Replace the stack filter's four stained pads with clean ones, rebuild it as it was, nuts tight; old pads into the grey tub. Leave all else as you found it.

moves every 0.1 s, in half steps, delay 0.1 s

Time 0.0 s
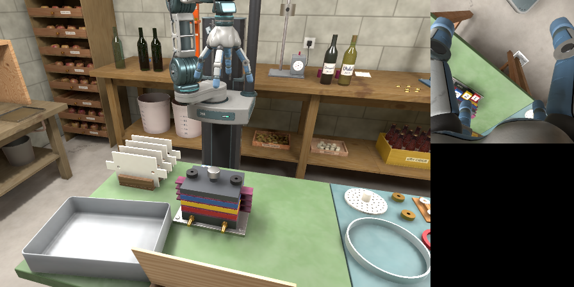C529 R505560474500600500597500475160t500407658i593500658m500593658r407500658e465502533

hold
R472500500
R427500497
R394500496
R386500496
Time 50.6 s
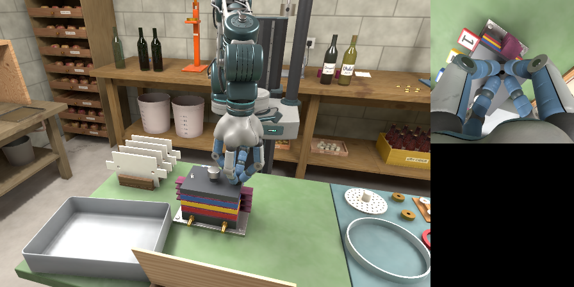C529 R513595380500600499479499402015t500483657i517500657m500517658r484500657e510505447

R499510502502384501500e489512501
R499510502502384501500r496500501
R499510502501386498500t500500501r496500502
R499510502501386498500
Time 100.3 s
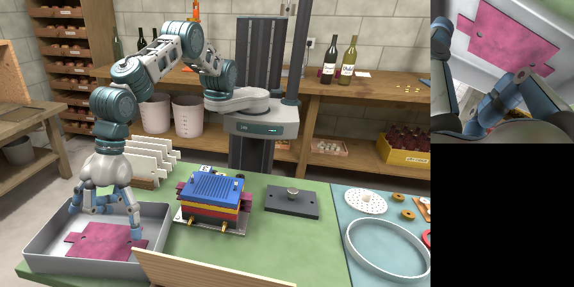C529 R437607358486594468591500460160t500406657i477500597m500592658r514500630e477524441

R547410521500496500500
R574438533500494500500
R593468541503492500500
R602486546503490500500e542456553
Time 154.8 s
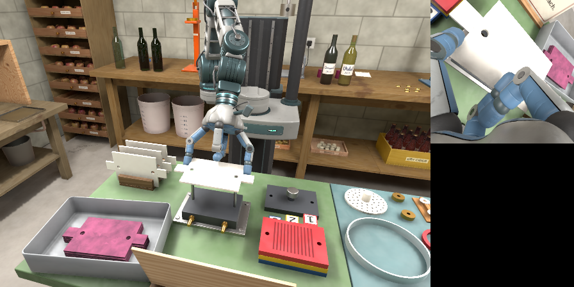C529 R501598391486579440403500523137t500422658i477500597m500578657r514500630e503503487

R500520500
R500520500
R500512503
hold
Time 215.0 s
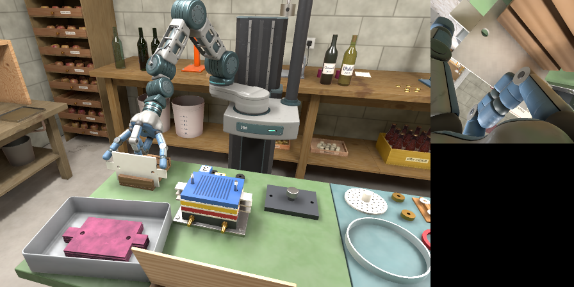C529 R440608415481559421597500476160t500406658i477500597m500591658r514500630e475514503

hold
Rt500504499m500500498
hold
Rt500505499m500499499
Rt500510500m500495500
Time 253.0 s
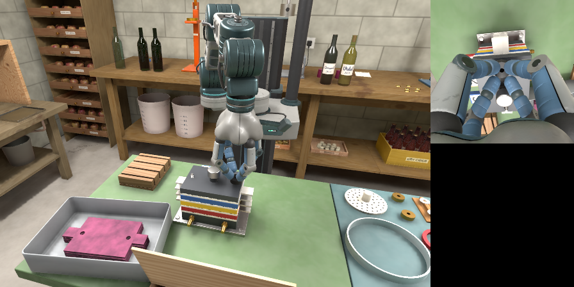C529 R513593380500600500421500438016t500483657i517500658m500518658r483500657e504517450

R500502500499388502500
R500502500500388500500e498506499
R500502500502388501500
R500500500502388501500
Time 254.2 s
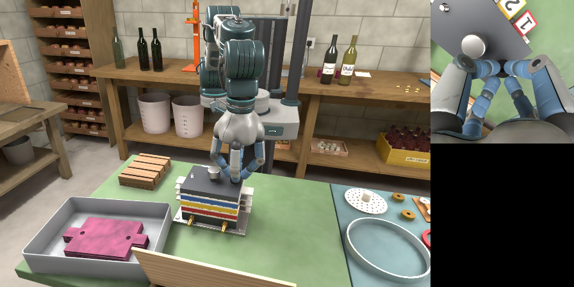C529 R513593380500600500600500503016t500483657i517500658m500518658r482500657e504518450

R500502500500388500500e499506502
R500500500499388502500
R500500500499388502500
R500502500500388500500
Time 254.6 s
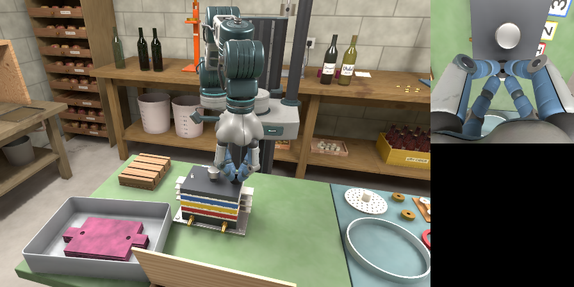C529 R513594379500600499565500576016t500483657i517500658m500518658r482500657e504518451

R500504500502394501500
R500510500500432500500
R502514501500484500500
R499512502500544500500e499508502
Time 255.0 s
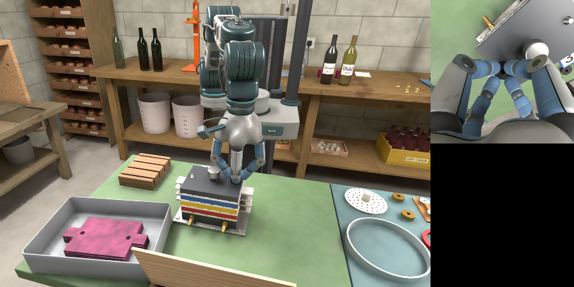C529 R513595379500600500510500599016t500483657i517500657m500517657r483500657e504518450

R500512500500588500500e500510500
R500512500500610500500e500506503
R500510500500616500500e501502498
R500510500501616498500e498502499
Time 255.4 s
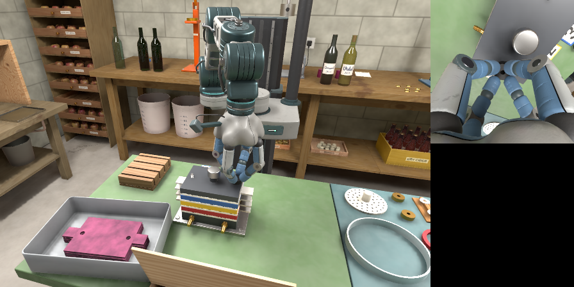C529 R513595379500600499559501581015t500483657i517500657m500517657r483500657e504519450

R500512500501614498500e498502496
R500510500500614500500e501502498
R500510500500616500500e501500498
R500510500500616500500e501500498
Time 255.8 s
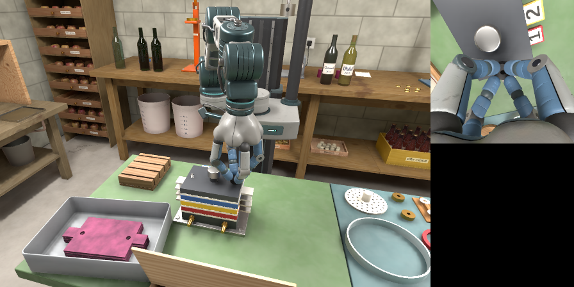C529 R513595380500600499600500501015t500482657i517500657m500517657r483500657e504519450

R501510498500616500500e503500497
R501510498500614500500t500501500i501500501m500500501e502502501
R501510498501614498500e498502499
R501510498501616498500m500501501e498504499
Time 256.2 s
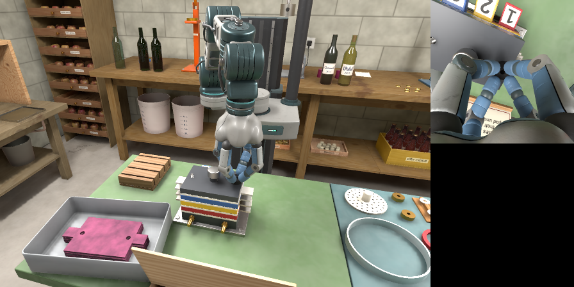C529 R513595380500600499568500426015t500482657i517500657m500517657r483500657e504518450

R501512498500616500500m500501501
R501510498500614500500t500501500
R501510498501614498500m500502501
R501512498501616498500
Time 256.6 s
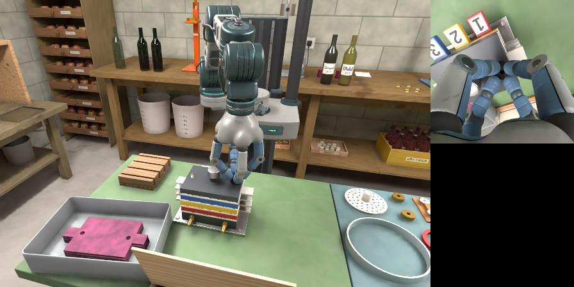C529 R513595380500600499491499400015t500482658i517500657m500516657r482500657e504517450

R501510498500616500500e501508498
R501510498502614501500
R501510498500614500500m500503502
R501510498501616498500i502500502r501500501
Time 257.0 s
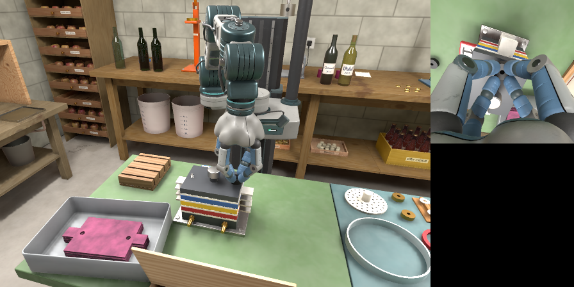C529 R513595380500600500420499440015t500483658i516500657m500516657r482500657e504518450

R501510498501616498500
R501512498500614500500i503500501
R500512500500614500500r501500500e500506500
R500512500500616500500e500510500
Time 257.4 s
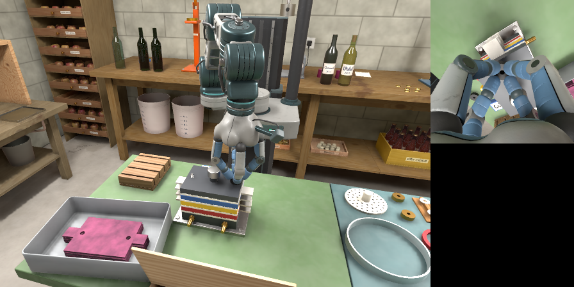C529 R513595380500600499402500519015t500483658i516500658m500517658r483500658e504517450

R500512497501616498500i503500501m500503501
R501512498501614498500
R500512500500606500500r501500499
R500512500500570500500
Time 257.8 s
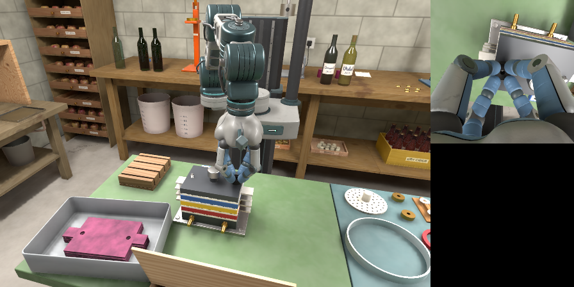C529 R513595380500600500440500580015t500483658i518500658m500517657r483500658e504517450

hold
R500510500500506500500
Rt500499500i501500501
hold
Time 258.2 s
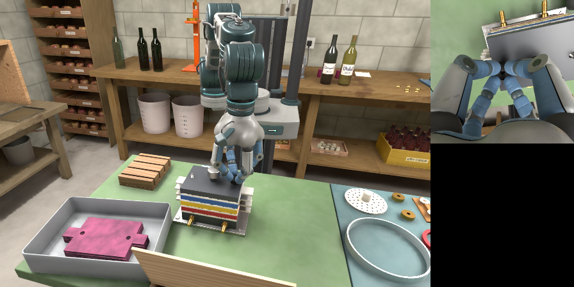C529 R513595380500600500467500594015t500483658i518500658m500517657r483500657e504516450

R500508500m500503502
R500498500
R500486500500494500500i501500500
R500486500500454500500i500500499
R500494500500412500500i499500499m500499499r499500500e499506502
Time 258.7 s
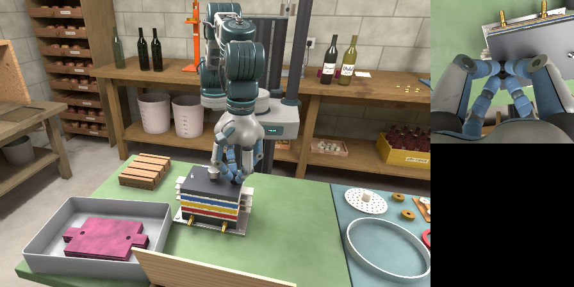C529 R513594380500600500465500594017t500483657i519500658m500519659r483500657e504516450

R500500500500392500500
R500502500500388500500i499500500m500498499
R500500500500388500500
R500502500500388500500
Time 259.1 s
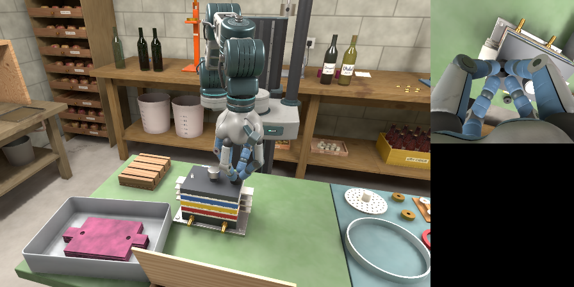C529 R513593380500600500411500547016t500483657i518500658m500518658r483500657e504516451

R500500500500388500500e498508499
R500500500500388500500
R500502500500388500500
R498502499500388500500
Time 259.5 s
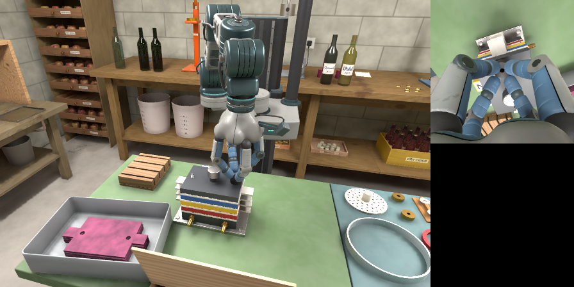C529 R513593380500600500410500456016t500483657i517500658m500517658r482500657e504517451

R500500500500388500500
R500500500499388502500
R500502500499386502500e502504501
R500502500502386501500
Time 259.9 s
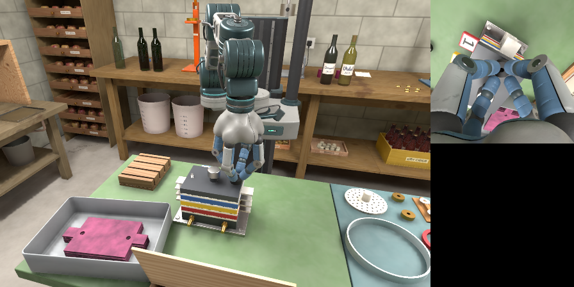C529 R513593379500600499472499404016t500483657i517500658m500517658r482500657e504517451

R500500500502388501500
R500500500500388500500e499502502
R500502500500388500500
R500502500500388500500
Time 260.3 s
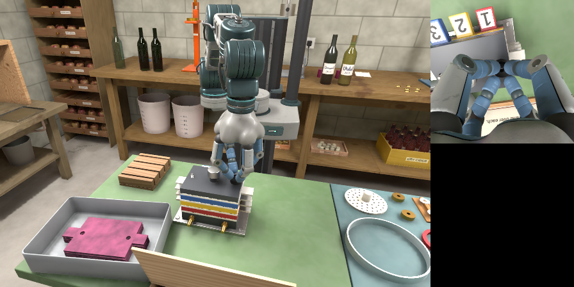C529 R513594380500600500553500415016t500483657i517500658m500517658r482500657e504518450

R501500498500388500500e500502500
R500500500499388502500
R499500502499388502500
R502502501500386500500e499506502
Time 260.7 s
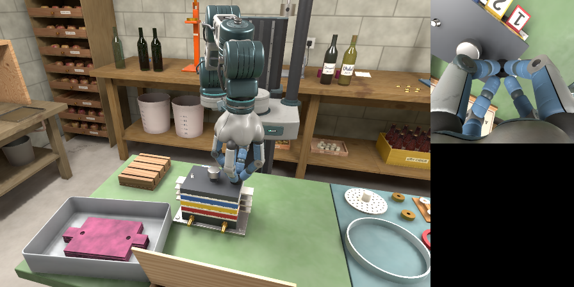C529 R513594380500600500598500482016t500483657i517500658m500517658r482500657e504518451

R501502498500386500500
R500500500500388500500
R500500500499388502500
R500500500499388502500
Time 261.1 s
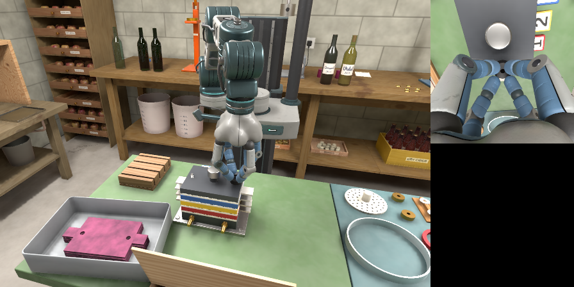C529 R513594379500600500579500561016t500483657i517500658m500517658r482500657e504518450

R500500500500388500500e500506497
R500502500500396500500
R500510500500434500500
R500514500500482500500
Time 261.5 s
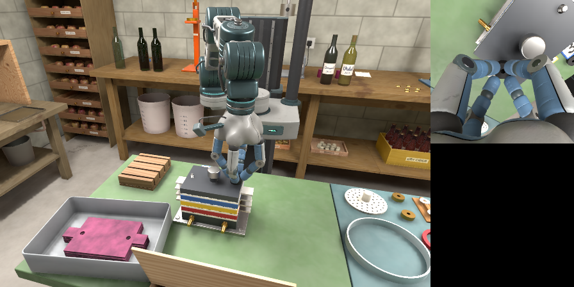C529 R513594379500600500515500599016t500483657i517500658m500517658r482500657e504519450

R500512500500542500500
R500512500500590500500
R500512500500610500500r501500500e500506503
R500510500500614500500e500508503
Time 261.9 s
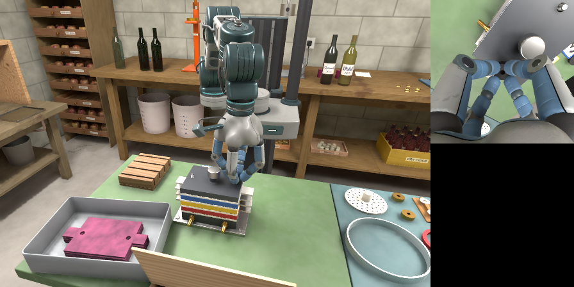C529 R513595380500600499550500587015t500483657i517500657m500517657r482500657e504519451

R500510500500616500500
R501512498501616498500t500501500
R501512498501616498500
R501510498500614500500e503504497
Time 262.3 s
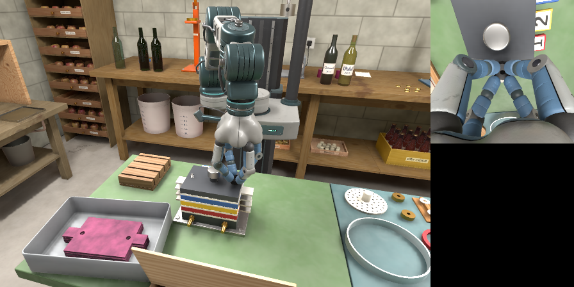C529 R513595380500600499598500521015t500483658i517500657m500517657r483500657e504518450

R501510498500614500500m500501500e501508498
R500512500501616498500
R501512498501616498500
R501510498500614500500r500500501
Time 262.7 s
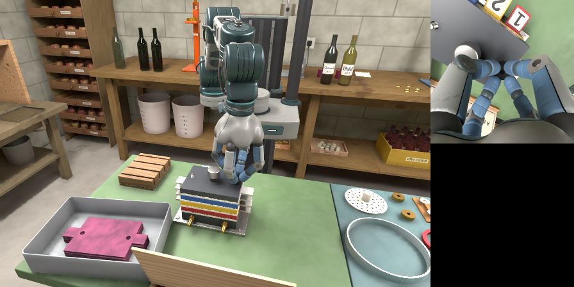C529 R513595380500600499581500441015t500483658i517500657m500517657r483500657e504518450

R501510498500614500500m500501501
R501510498500616500500e501508498
R501510498501616498500
R501510498501614498500
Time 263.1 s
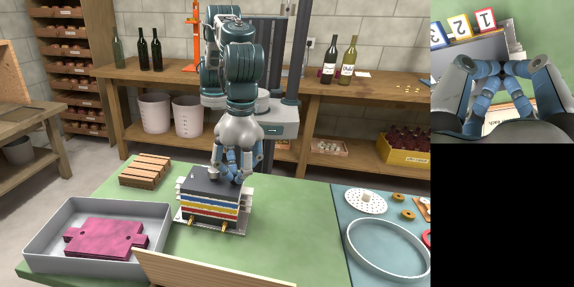C529 R513595380500600499511500401015t500483658i517500657m500517657r483500658e504518450

R501512498500614500500
R501510498500616500500i501500501r500500499
R500510497500616500500e501504496
R500512497501614498500e497506500
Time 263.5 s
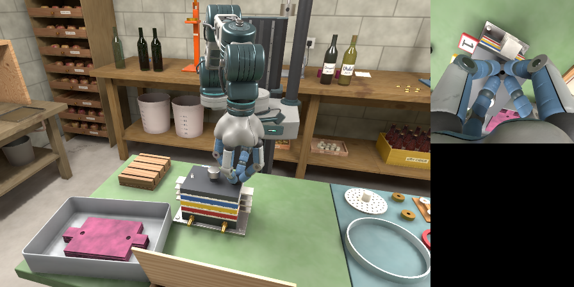C529 R513595380500600500434500425015t500483658i517500657m500517657r483500658e504518450

R501510498498614499500e500502497
R500510497500614500500m500502501e500502503
R500510497500616500500t500500499r501500500e501502498
R500510497501616498500e498502496
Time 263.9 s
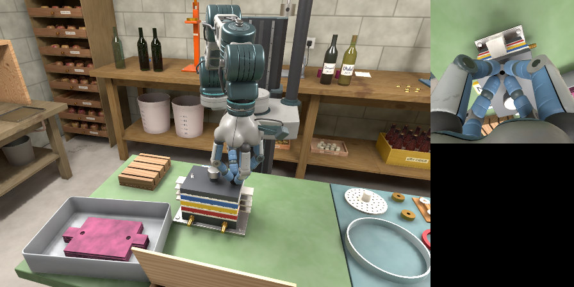C529 R513595380500600499401500488015t500483658i517500657m500517657r482500657e504518450

R498510499501614498500e497500500
R500510500500614500500i502500501e500504500
R500510500500616500500t500500501
R500510500500608500500
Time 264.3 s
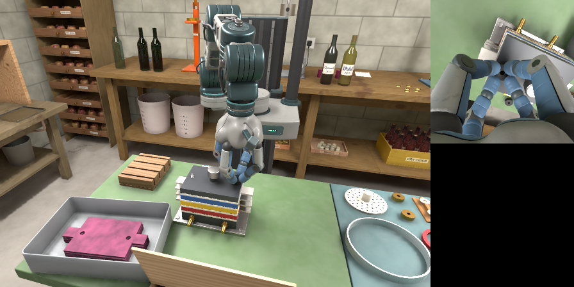C529 R513595380500600500432500573015t500483657i517500657m500517657r482500657e504518450

R500510500500568500500
R500510500500528500500r501500500
hold
Ri502500501
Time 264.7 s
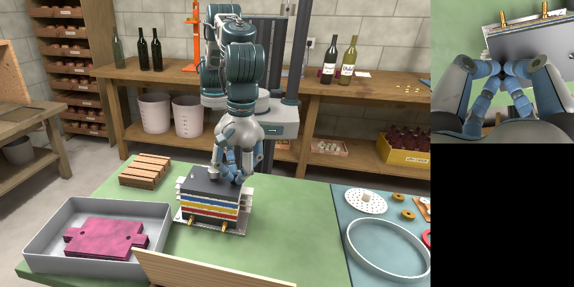C529 R513595380499600499467501594015t500483658i517500657m500517657r483500657e504517450

R500508500
R500498500
R500488500501494498500r501500500
R500486500501454498500m500501501
R498492499500412500500i500500499m500499500
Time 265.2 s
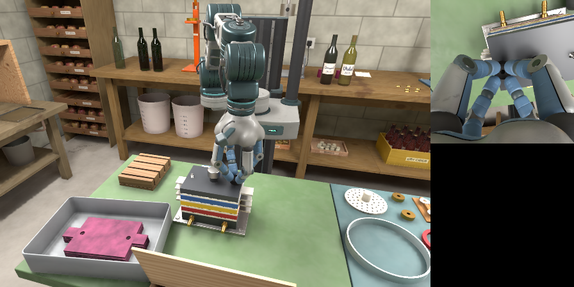C529 R513594380500600500461500592016t500483658i518500658m500518658r483500657e504516450

R500500500500392500500i499500499r499500500
R500502500500388500500m500499499e499506502
R500502500500388500500
R500502500500388500500
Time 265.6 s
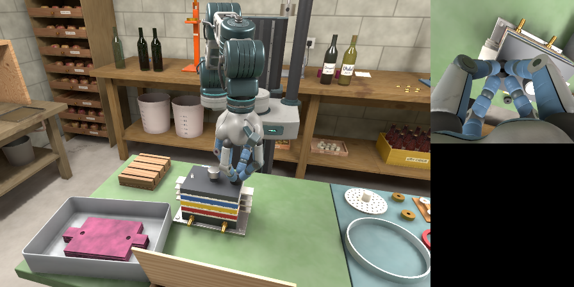C529 R513593379500600500412500547016t500483658i518500657m500518658r483500657e504517450

R500500500500388500500
R500500500500388500500e499506502
R500500500500388500500
R500502500500386500500
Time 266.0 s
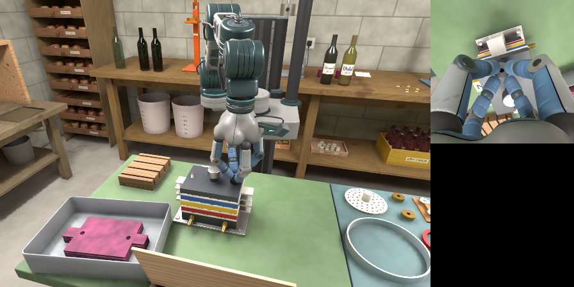C529 R513594380500600500410500456015t500483658i518500657m500517657r483500658e504518450

R500502500500386500500
R500500500500388500500
R500500500499388502500e502506501
R500502500499388502500
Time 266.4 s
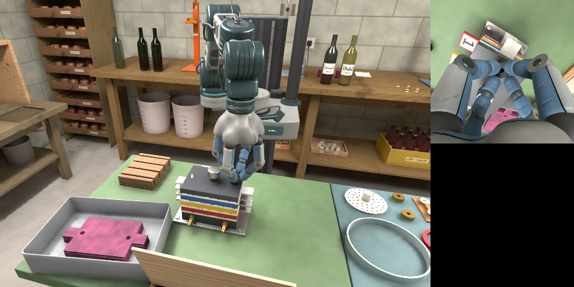C529 R513594379500600500472500404015t500483658i518500657m500517657r482500658e504518451

R500502500500388500500
R500500500502388501500
R500500500502388501500
R502500501500388500500e499506502
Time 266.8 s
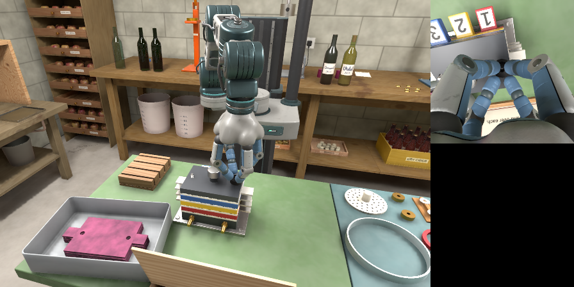C529 R513594379500600500552500415015t500483658i518500657m500517657r482500658e504517450

R500502500500388500500
R500502500500386500500
R501502498500386500500
R500500500499388502500
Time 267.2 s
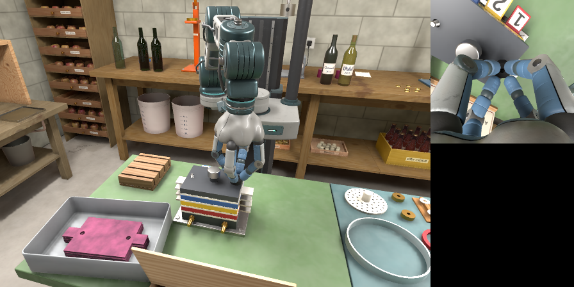C529 R513594379500600500598500482015t500483658i518500657m500517657r482500658e504518450

R499500502499388502500e502508501
R502500501500388500500
R500502500500388500500
R500502500500388500500
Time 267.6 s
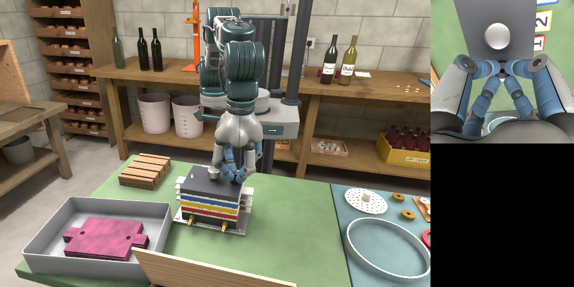C529 R513594380500600500579500561015t500483658i518500657m500517657r482500658e504519450

R500500500500388500500
R500500500500394500500
R500508500499434502500e503506500
R500516500499484502500e502514501
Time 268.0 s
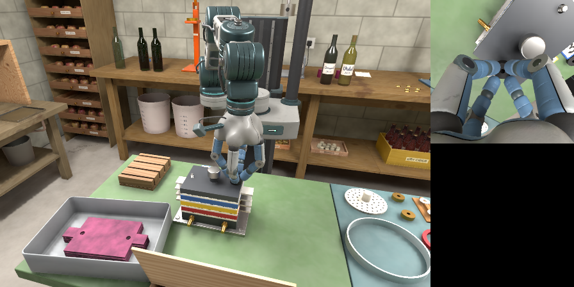C529 R513595380500600500514500599015t500483658i518500657m500517657r482500658e504519450

R500512500500542500500e500506500
R498512499501588498500e497502500
R500512500501610498500m500500501e498502499
R500512500500616500500e501502498
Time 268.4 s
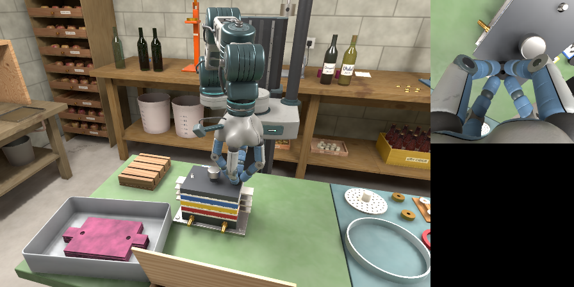C529 R513595379500600500541500591015t500483658i517500657m500517657r483500657e504519450

R500512500500616500500e501504498
R500514500500616500500r501500500
R500514500501614498500i500500501
R500512500501614498500
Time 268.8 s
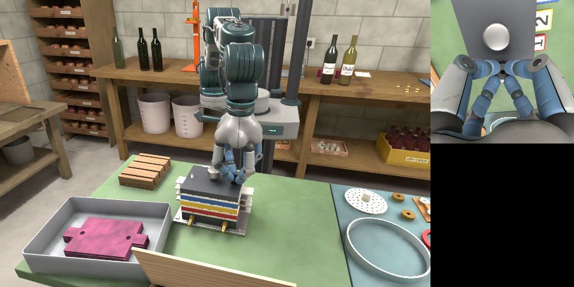C529 R513595380500600499598500521015t500483658i517500657m500517657r483500657e504519450

R500512500501616498500
R501514498502616501500t500500499e503508500
R501514498502614501500i500500501m500501501
R501514498500614500500
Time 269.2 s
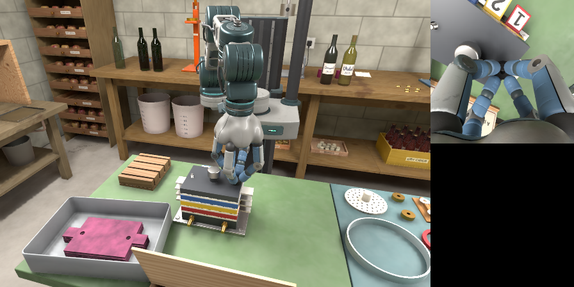C529 R513595380500600499581500442015t500483657i517500657m500517657r483500658e504519450

R501514498500616500500
R501514498501616498500t500500501i500500501
R501514498501614498500e498506499
R501514498500614500500m500502501e502508501
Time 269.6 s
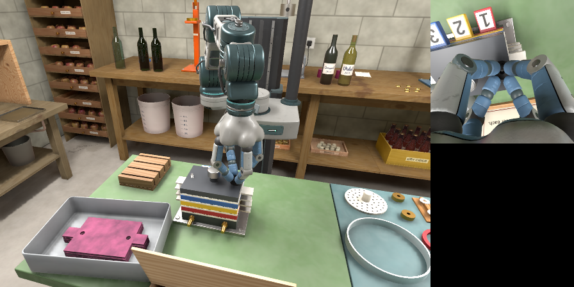C529 R513595380500600499521499402014t500483657i516500657m500516657r483500658e504518450

R501514498502616501500
R501514498501616498500
R501514498501614498500m500503501
R500514500500614500500i502500501e501504498
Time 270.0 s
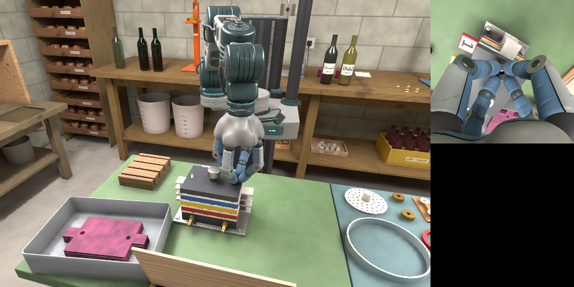C529 R513595380500600499434500425014t500483657i516500658m500516657r482500658e504518450

R501514498502616501500e503506500
R500514500500616500500t500499500e501506498
R500514500501614498500
R500514500501614498500i503500501
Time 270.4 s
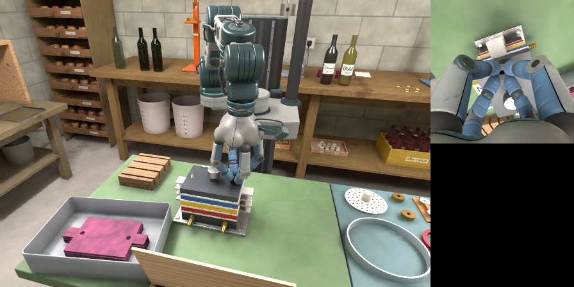C529 R513595380500600499400500499015t500483657i516500657m500518658r483500657e504518450

R500512500500616500500t500499501
R501512498500616500500r498500501
R500512497500616500500e501508496
R498512499501608498500m500499500r497500501
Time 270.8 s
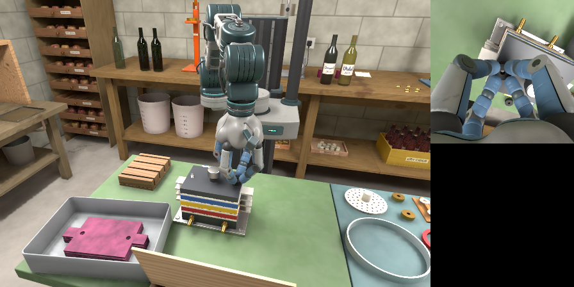C529 R513595380500600499432500573018t500482658i518500658m500519658r485500656e504518450

R500512500500570500500i501500500
R500512500500528500500m500498500r497500502
Rt500501500r496500503
Rt500501499m500498499
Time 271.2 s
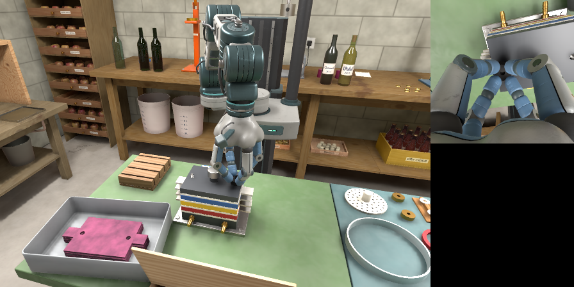C529 R513596380500600499466501594018t500482658i519500658m500519658r485500656e504518450

R501508498t500495499i506500500m500504499r489500503
R500492500t500488499i513500500m500511499r481500503
R500474500502496501500t500488500i511500500m500512499r478500503
R500472500500462500500t500494500i506500500m500508500r489500501
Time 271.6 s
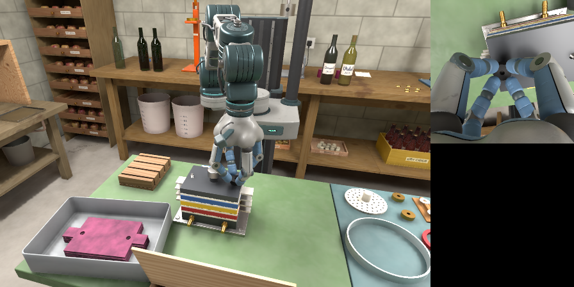C529 R513594380500600500466500594031t500474657i526500658m500525658r474500658e504517450

R500488500500426500500i501500500m500502500r500500499
R500500500500410500500t500501500r505500499
R501502498500406500500i499500500
R500500500499406502500m500499500r503500499e502506501
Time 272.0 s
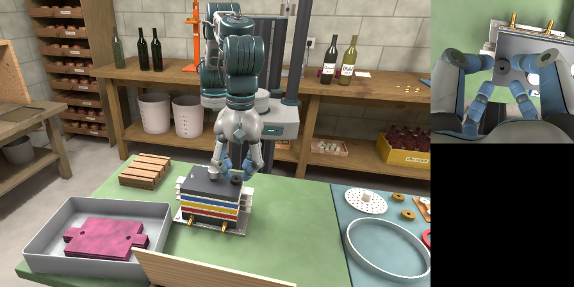C529 R513592380500600500423500564039t500471657i529500658m500529657r470500658e504516450

R500500500499406502500
R502500501500404500500
R500500500500404500500
R500500500502406501500
